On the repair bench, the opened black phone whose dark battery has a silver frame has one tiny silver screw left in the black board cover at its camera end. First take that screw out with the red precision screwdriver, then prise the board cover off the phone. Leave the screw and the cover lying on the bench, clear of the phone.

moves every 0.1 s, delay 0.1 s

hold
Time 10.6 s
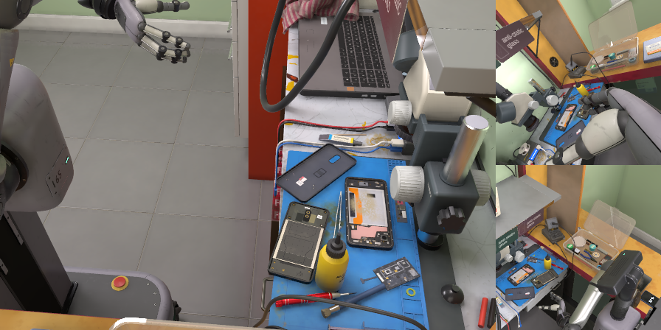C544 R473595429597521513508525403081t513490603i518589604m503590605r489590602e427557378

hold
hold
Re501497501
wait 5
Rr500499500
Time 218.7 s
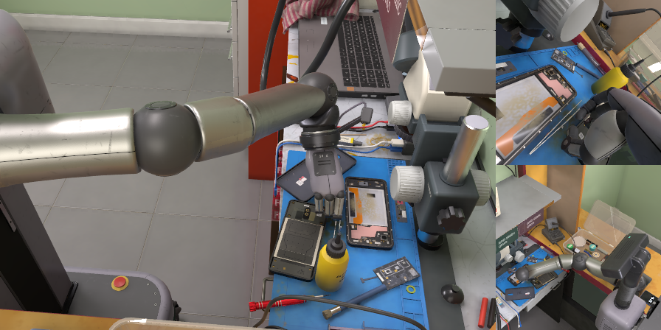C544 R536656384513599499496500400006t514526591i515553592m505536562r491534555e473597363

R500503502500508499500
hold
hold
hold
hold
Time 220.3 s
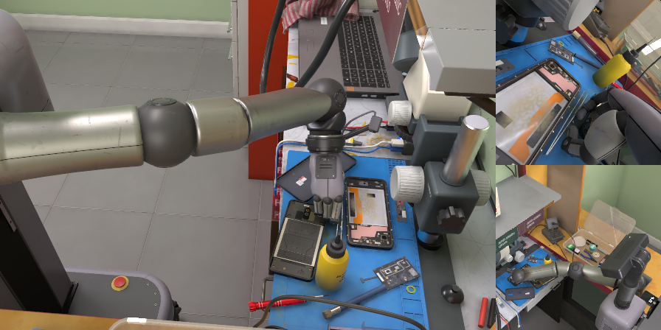C544 R537661385514599498486500401006t514526591i515553592m505536562r491534555e471602370

hold
R500499501
hold
hold
hold
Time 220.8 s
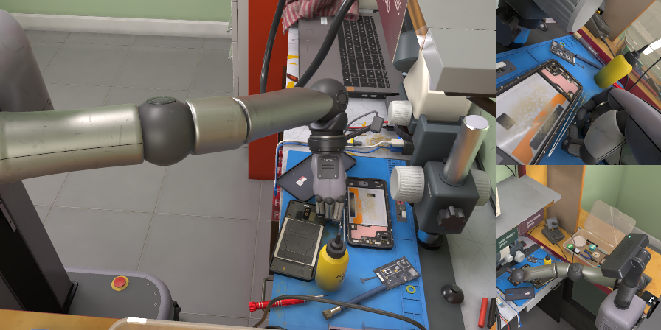C544 R538661385514599498486500401006t514526591i515553592m505536562r491534555e471602372

R499499500
hold
hold
hold
hold
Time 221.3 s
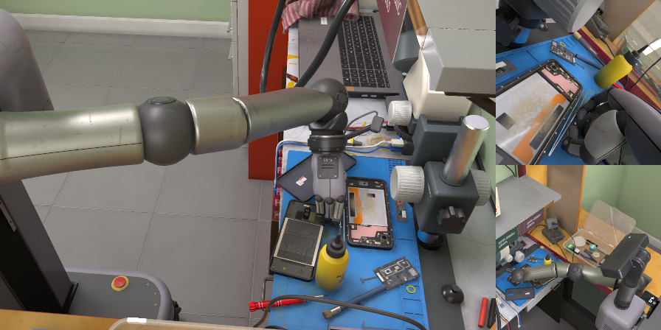C544 R538661385514599498486500401006t514526591i515553592m505536562r491534555e471602371

hold
R498499500
R498500500
hold
R498500500
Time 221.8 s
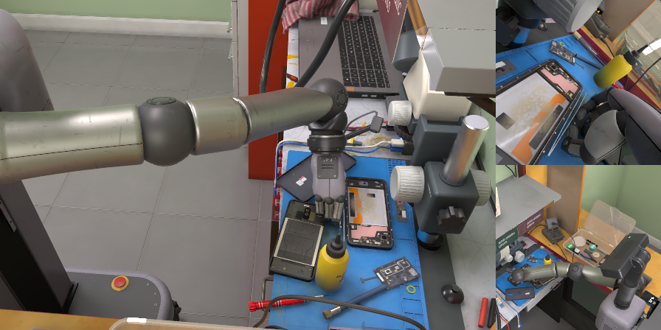C544 R537661385514599498486500401006t514526591i515553592m505536562r491534555e471602371

hold
R499500500
hold
hold
hold
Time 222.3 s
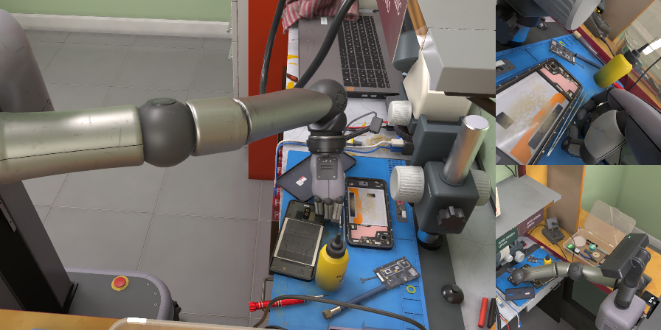C544 R537661384514599498486500401006t514526591i515553592m505536562r491534555e471602370

Rt500503500i500496500
Rt500504500
Ri500495500
Rt500503500i501495500
Rt500503500i501495500
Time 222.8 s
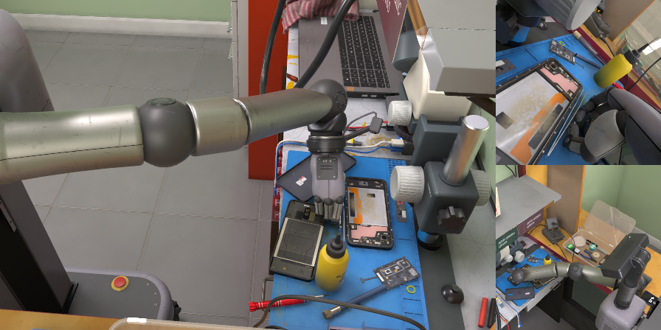C544 R537661384514599498486500401000t515530591i515548592m505536562r491534555e471602370

Rt500503500i501495500
Rt500503500i500496500
Rt500504500i500497499
Rt500500499
Rt501502498i501496497m500500498r500500498
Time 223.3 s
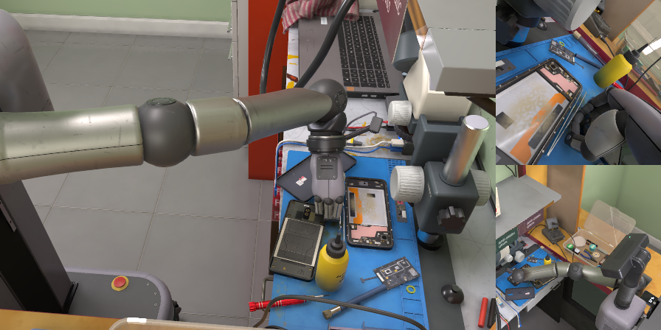C544 R537661385514599498486500401000t514533591i516544592m505536562r491534555e471602370

Ri501497497m500500497
Rt500502499i500497498r500500497
Rm500500497
Ri500499500r500501498
hold
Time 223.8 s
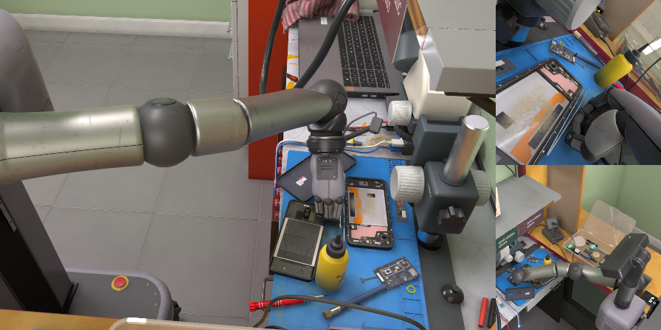C544 R537661385514599498486500401000t515534590i516542591m505537558r491534552e471602370

Rt500502499i500498499m500500499r500501499
Rm500500499r500500499
R499499500t501503499i501497499m500500498r500500498
Rt501504498i501497498r500501498
R499497500t500502499i500498499
R499496500t500502499i500498499r500500501
R499494500m500500501
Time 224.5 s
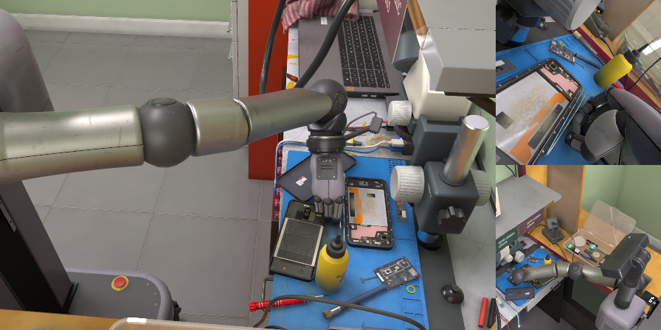C544 R537661385514599498487500401000t514533590i516542591m506537556r491535549e471601370

R499492500
R499491500i500499499
R499491500
hold
R500496501
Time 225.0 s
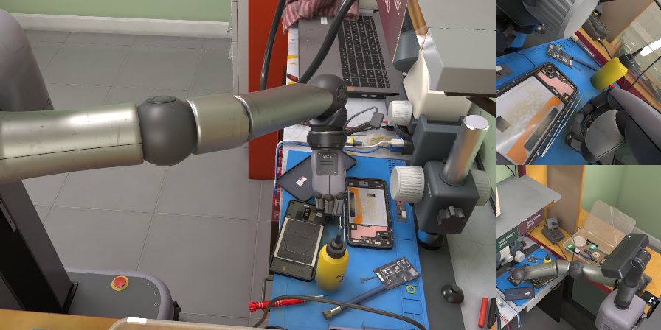C544 R537658384514599498486500401000t514533590i516543591m506537557r491535551e472600369

hold
hold
R499499500
hold
Rt501501499
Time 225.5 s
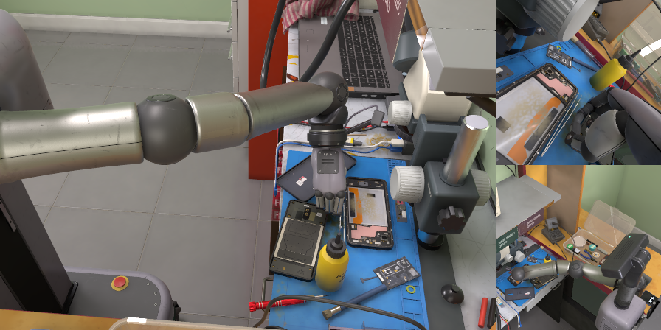C544 R537658384514599498486500401000t514533590i516543591m506537557r491535551e472600369

hold
R499499501500499500500i500499499m500500501
R499500501500497501500t500498500i500504500m500500502r500499502
R499500501500495502500t500494501i499509501m500501503r500499504
R498500500500494502500t500493501i499510501m500501503r500499504
R498500500500493502500m500500504r500500503
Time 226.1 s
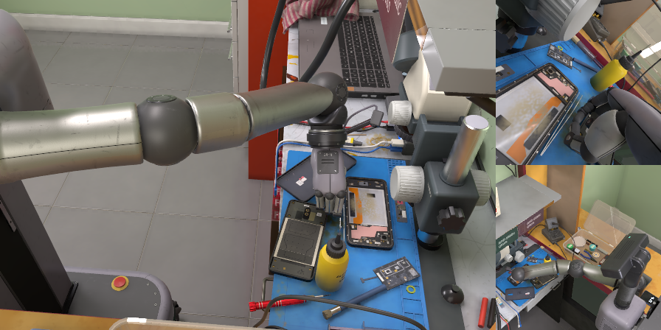C544 R537658385513599498490500401000t515530590i516548591m506537559r492534553e472599368

R499500500500493502500t500498500i499503500
R499500501500493502500i499500500
R499499501500493501500i500499500
R498499501500494501500
R498500500500494501500
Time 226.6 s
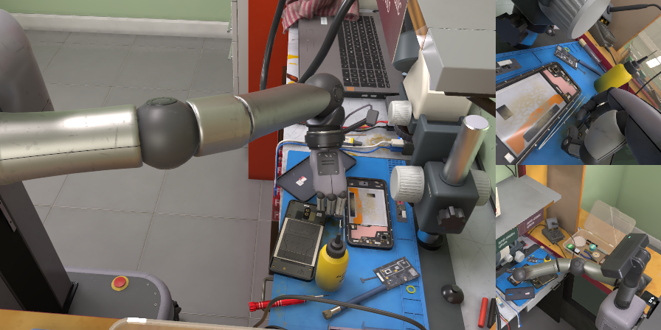C544 R537658385510599499500500400006t515526591i515553592m506537562r491534555e473598365

R498501501500494502500
R499503500
R499504500
R499506500
R500506500
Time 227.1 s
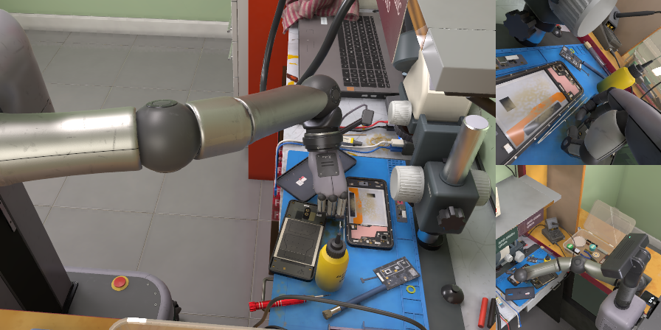C544 R536659385509600500506500400005t515526591i515552592m506537562r491534555e473598363

R501505501
R502503501
R502501500
R503500500
R503500500
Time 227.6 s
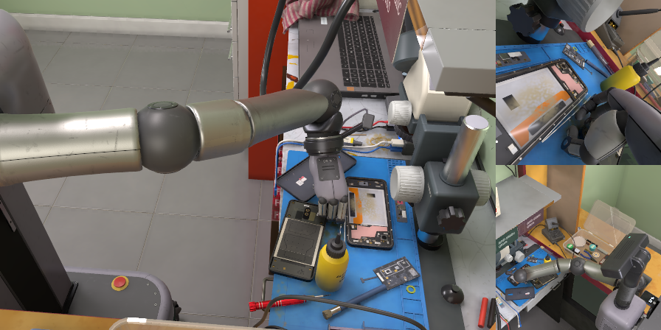C544 R537661385509600500506500400005t515526591i515552592m506537562r491534555e473599365

R503500500
R502501500
hold
hold
hold
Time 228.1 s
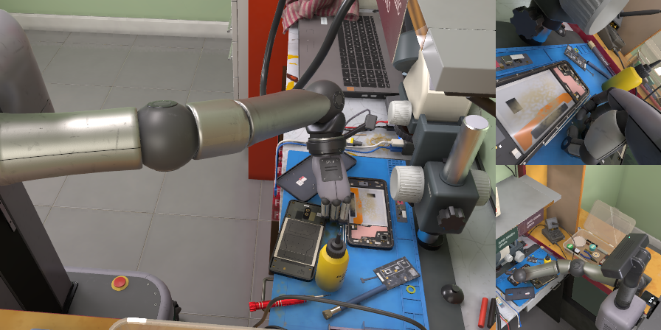C544 R538661385509600500505500400005t515526590i515552592m506537562r491534555e472600367

hold
hold
Ri500501500
R500500501
R501500500
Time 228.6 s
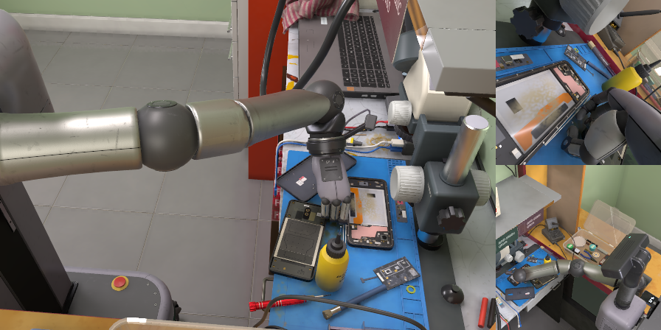C544 R538661385509600500506500400005t515526590i515552591m506537562r491534555e472600367

hold
hold
hold
hold
hold
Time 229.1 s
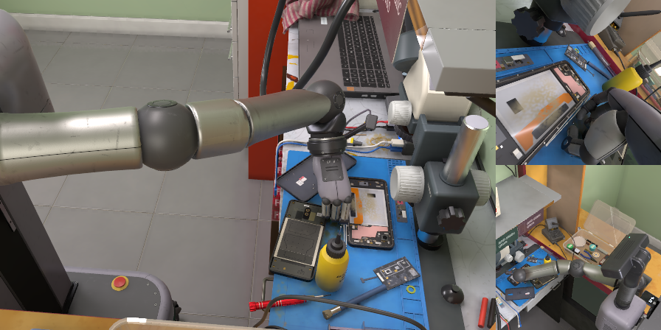C544 R538661385509600500506500400005t515527590i515553591m506537563r491534555e472600367

R500501500
Ri500499500
hold
hold
Rt500504500i500495500
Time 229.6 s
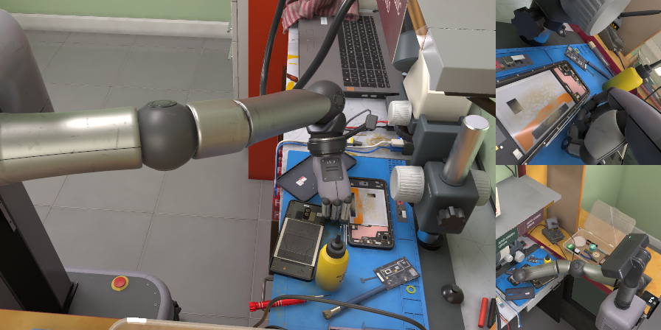C544 R538661385509600500505499400005t514526590i515552591m506537563r491534555e472600367

hold
hold
Rt500503500i501495500
hold
Rt500503500i501495500
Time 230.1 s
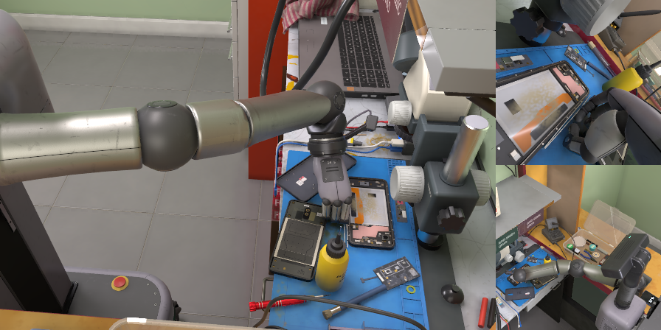C544 R539661384509600500505499400000t515531590i516547592m506537563r491534555e472600367

Rt500503500i500496500
Rt500503500
Rt500504500
Rt500502500i500499500
Rt501501499i501497499m500500499r500500499
